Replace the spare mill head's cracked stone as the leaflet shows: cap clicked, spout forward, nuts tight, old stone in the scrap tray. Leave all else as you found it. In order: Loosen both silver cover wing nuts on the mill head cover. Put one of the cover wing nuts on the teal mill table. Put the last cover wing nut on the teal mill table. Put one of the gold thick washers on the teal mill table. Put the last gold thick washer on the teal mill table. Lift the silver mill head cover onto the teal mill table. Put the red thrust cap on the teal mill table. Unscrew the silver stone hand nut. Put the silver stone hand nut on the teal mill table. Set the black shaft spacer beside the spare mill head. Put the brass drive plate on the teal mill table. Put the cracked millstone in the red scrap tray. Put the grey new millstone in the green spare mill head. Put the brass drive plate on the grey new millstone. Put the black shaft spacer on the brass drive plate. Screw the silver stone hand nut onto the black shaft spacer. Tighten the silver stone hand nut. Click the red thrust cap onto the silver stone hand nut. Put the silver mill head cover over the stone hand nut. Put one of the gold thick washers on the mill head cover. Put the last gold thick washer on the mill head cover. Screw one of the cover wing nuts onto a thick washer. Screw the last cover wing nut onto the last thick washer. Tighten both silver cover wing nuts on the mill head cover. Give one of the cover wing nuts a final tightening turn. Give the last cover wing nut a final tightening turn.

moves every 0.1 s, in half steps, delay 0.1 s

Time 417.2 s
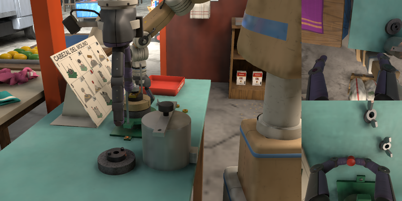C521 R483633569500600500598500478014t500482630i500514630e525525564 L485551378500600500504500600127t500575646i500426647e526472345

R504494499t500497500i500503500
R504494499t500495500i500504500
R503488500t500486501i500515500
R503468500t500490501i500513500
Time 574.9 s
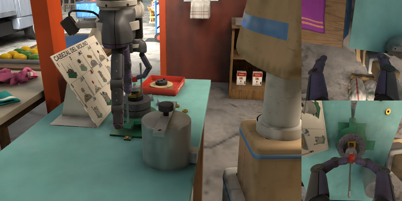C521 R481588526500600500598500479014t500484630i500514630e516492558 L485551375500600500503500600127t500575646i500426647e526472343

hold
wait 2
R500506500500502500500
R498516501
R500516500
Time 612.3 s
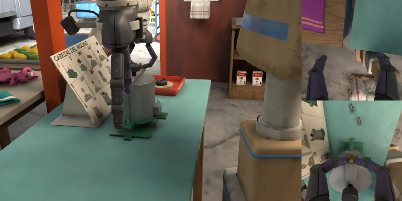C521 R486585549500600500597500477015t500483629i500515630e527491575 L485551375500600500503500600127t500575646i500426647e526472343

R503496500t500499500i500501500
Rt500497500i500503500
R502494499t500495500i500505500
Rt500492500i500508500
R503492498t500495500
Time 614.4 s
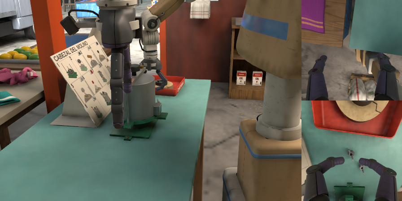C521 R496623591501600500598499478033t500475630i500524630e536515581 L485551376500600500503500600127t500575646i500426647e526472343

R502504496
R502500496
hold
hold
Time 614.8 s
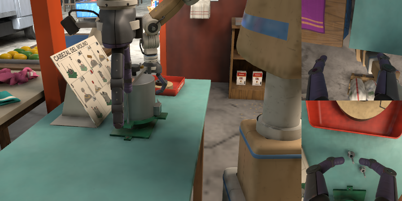C521 R496626591500600500598500478033t500475630i500524630e535517580 L485551375500600500503500600127t500575646i500426647e526472343

hold
R502516499
R503534498
R503536498
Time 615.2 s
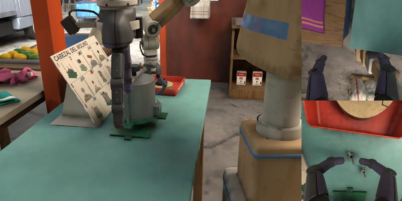C521 R496630590500600500598500478033t500475630i500524630e534521578 L485551375500600500503500600127t500575646i500426647e526472343

R502526499
R503514498
hold
Ri500500501
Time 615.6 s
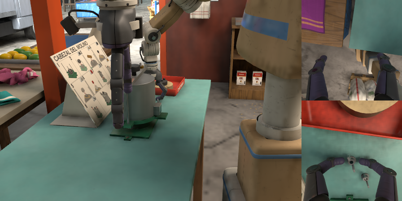C521 R495634590500600500598500478032t500475630i500524630e534524576 L485551375500600500503500600127t500575646i500426647e526472343

hold
Rt500506501i500496501
Rt500505500
Rt500504500i500495500
Rt500502500i500495500
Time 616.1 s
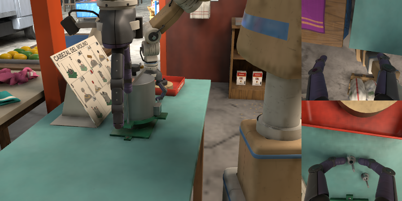C521 R495634590500600500598500478026t500479630i500522630e534524576 L485551375500600500503500600127t500575646i500426647e526472343

Ri500495500
Rt500502500i500496500
Rt500503501i500496501
Rt500503501i500496501
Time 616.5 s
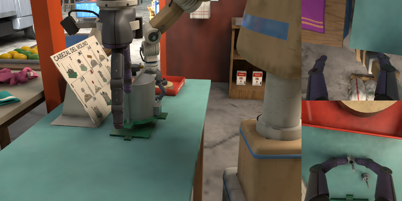C521 R495634590500600500598500478019t500481629i500516630e534524576 L485551375500600500503500600127t500575646i500426647e526472343

Rt500503501i500496501
Rt500500499i500498499
Rt500502498i500495497
hold
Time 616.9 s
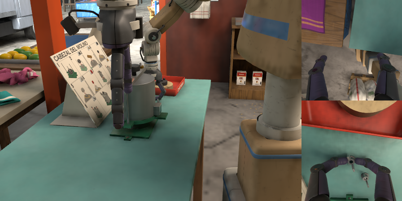C521 R495634590500600500598500478015t500482630i500514630e534524576 L485551375500600500503500600127t500575646i500426647e526472343

Rt500504499i500495498
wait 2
R502496499
R502490499
R502466499
R503436500
R503402498t500504498i500493497
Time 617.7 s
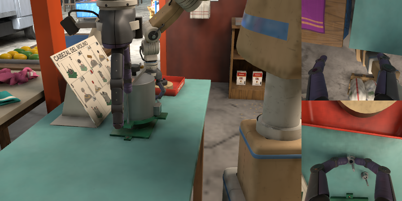C521 R495631590500600500598500478014t500483630i500514630e534522577 L485551375500600500503500600127t500575646i500426647e526472343

R504378492500502500500
R498368478499504498500t500505497i500491496
R496372462499504498500
R490382439499506498500t500507497i500489495
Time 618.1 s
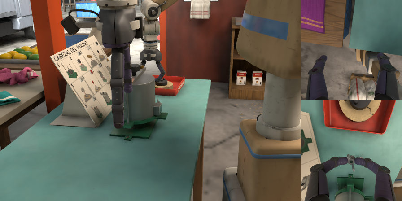C521 R495605588499600500597501476014t500483630i500514631e541503588 L485551375500600500503500600127t500575646i500426647e526472343

R485392420499510498500
R480406401500512497500t500508496i500488494e466458473
R476416389500514497500e452454462
R478430385500516497500e445448449
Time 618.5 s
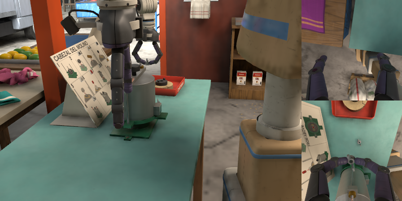C521 R491585571499600501595501470014t500483631i500514631e538493585 L485551375500600500503500600127t500575646i500426647e526472343

R476436379498516497500e440444438
R477446378499514498500e441452429
R476452376499514498500e442456421
R475460372499516498500e441466409
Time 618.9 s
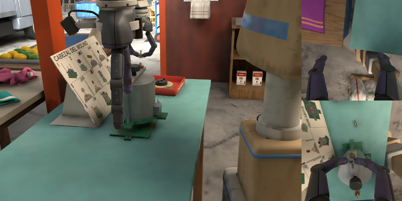C521 R486573546499600501591501460014t500483631i500514631e527483571 L485551375500600500503500600127t500575646i500426647e526472343

R472468371499518498500e445470401
R473478369497516500500e450480394
R474488370498516501500
R478512385498514501500
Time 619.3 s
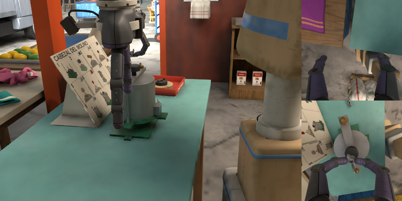C521 R479567519500600500586500449014t500483631i500514631e516478550 L485551375500600500503500600127t500575646i500426647e526472343

R482534407498512501500
R491544446498508501500
R497542477
R502530496
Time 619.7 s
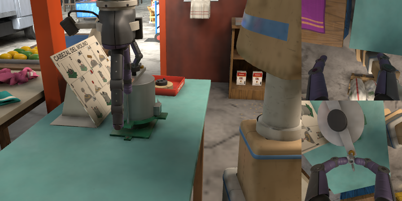C521 R476574503500600500582500442014t500483631i500514631e511485538 L485551375500600500503500600127t500575646i500426647e526472343

R504516502
R502506503
R503502500
hold
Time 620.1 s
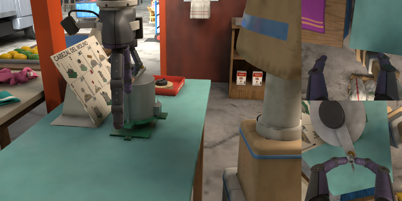C521 R476578502500600500582500443014t500483631i500514631e511486538 L485551375500600500503500600127t500575646i500426647e526472343

hold
hold
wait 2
R504498505
hold
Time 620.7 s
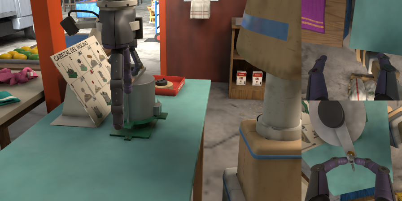C521 R476578502500600500582500443014t500483631i500514631e511487538 L485551375500600500503500600127t500575646i500426647e526472343

R504498505
hold
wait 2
R501500502
R501504502
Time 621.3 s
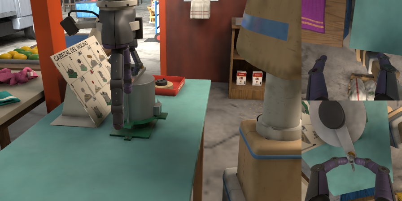C521 R476578502500600500582500443014t500483631i500514631e511487538 L485551375500600500503500600127t500575646i500426647e526472343

R503510500
R503512500
R502510503
R502508503500500500500
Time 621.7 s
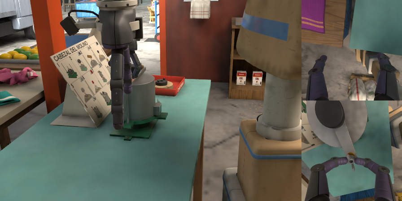C521 R476581502500600500582500443014t500483631i500514631e511488538 L485551375500600500503500600127t500575646i500426647e526472343

R502504503
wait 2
Rt500504498i500493497
R503498500t500500501i500499500
Rt500498500i500502500
R503496500t500495500i500505500
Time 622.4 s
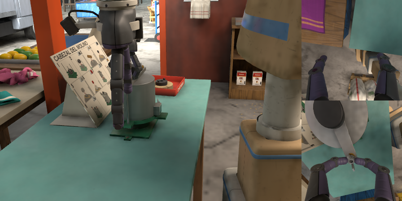C521 R476581502500600500582500443014t500483631i500514631e511489538 L485551375500600500503500600127t500575646i500426647e526472343

Rt500490500i500511500
R502490503t500494499
R502466503i500506499
R505438506
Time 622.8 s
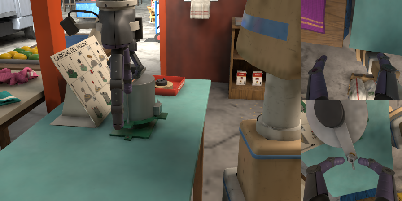C521 R475580502500600500582500443032t500475630i500523631e511488538 L485551375500600500503500600127t500575646i500426647e526472343

R509412518500498500500
R518404539500494500500e525428529
R530430570500488500500e533434555
R540468599500486497500e538462580
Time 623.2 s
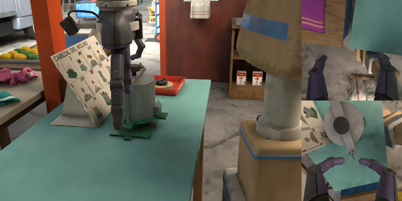C521 R478562510499600500584501446033t500475630i500524630e516474546 L485551375500600500503500600127t500575646i500426647e526472343

R545508615500484497500e538496593
R547530621500482497500e540520596
R547540621500482500500
R548542622500482500500
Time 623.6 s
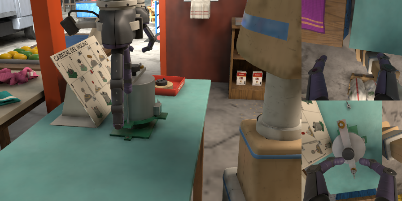C521 R486566531500600500590500456033t500475630i500524630e523474561 L485551375500600500503500600127t500575646i500426647e526472343

R546540619500482500500
R546540616502482499500
R546546616502482499500
R544556610501482502500e560552560
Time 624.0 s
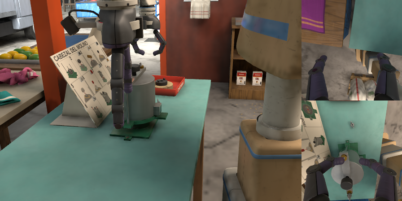C521 R496577559500600499595499469033t500475630i500524630e539483583 L485551375500600500503500600127t500575646i500426647e526472343

R536576594501486502500e542568543
R530594573503490500500e524572527
R520612548503492500500e502574509
R511624524e483568491
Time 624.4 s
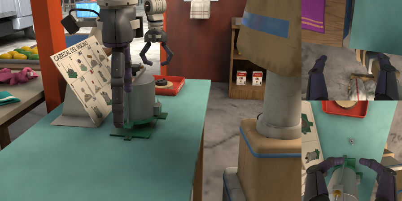C521 R502596575501600500597499477033t500475630i500525630e545497590 L485551376500600500503500600127t500575646i500426647e526472343

R505628506e467568478
R500620497
R501594494
R501564494
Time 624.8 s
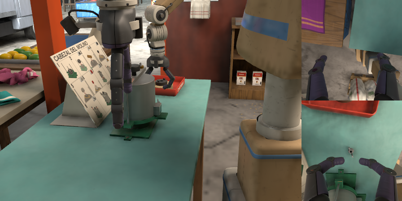C521 R503619576501600500598499478033t500475630i500525630e541507587 L485551375500600500503500600127t500575646i500426647e526472343

R498532494
R499516496
hold
R500500497
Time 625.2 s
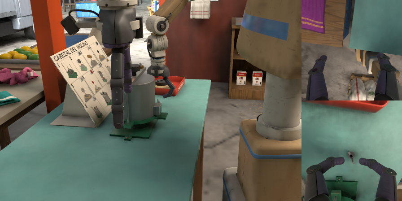C521 R503626576500600500597500478033t500475630i500525630e538513584 L485551375500600500503500600127t500575646i500426647e526472343

hold
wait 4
R502496496
hold
hold
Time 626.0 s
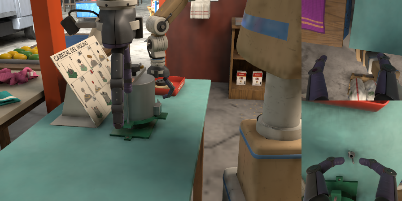C521 R503626576500600500597500478033t500475630i500525630e538514583 L485551375500600500503500600127t500575646i500426647e526472343

hold
R502516499
R500534497
R503538498
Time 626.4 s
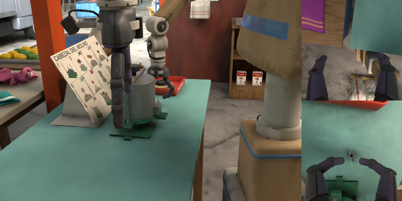C521 R503628575500600500597500478033t500475630i500525630e537516582 L485551375500600500503500600127t500575646i500426647e526472343

R503528498
R503514498
hold
Ri500500501
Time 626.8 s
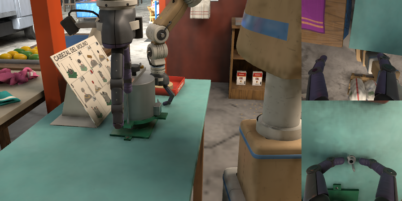C521 R502634575500600500597500478033t500475630i500524630e536519580 L485551375500600500503500600127t500575646i500426647e526472343

hold
Rt500505501i500496501
hold
Ri500495500
R503498500t500502500i500495500
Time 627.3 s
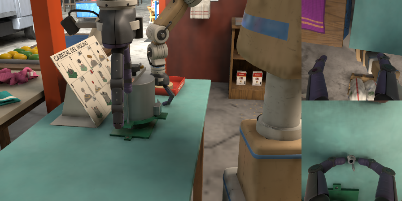C521 R502633575500600500597500478025t500479630i500521630e536519580 L485551375500600500503500600127t500575646i500426647e526472343

Rt500502500i500495500
Rt500502500i500495500
Rt500503500i500495500
Rt500503500i500495500
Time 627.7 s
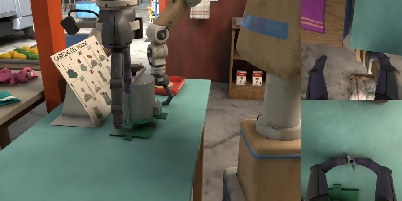C521 R502634575500600500597500478017t500482630i500515630e536519580 L485551375500600500503500600127t500575646i500426647e526472343

Rt500504500i500498500
Rt500501499i500497498
Rt500502498i500495497
Rt500503498i500494497
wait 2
R502496499
R502488499
R502464499
